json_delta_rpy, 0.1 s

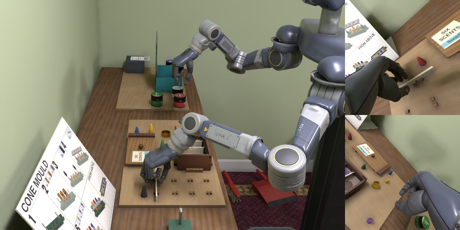R 481 -249 218, 0 0 -100, 96 27 0, 6, tips 15 32 125, 16 61 125, 6 43 75, -10 40 66, -21 39 60. L 584 196 46, 0 0 -100, -100 0 0, 15, tips 15 -32 124, 23 -61 125, 6 -62 125, -10 -41 66, -22 -39 59. Base. Camera 602 1225 755, -5 -91 -42, -100 4 4

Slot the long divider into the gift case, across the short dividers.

{"left": {"position": {"x": 0.0, "y": 0.4, "z": -2.7}}}
